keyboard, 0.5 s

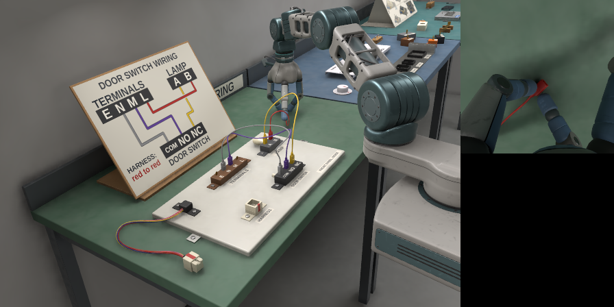R 140 580 1394, 0 100 0, 99 0 -13, 8, tips 0 -14 158, 124 0 138, 0 13 158, -124 0 138. Base. Camera 601, -4 47 88, 100 8 0

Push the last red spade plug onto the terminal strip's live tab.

> a6 f3 w1 x1
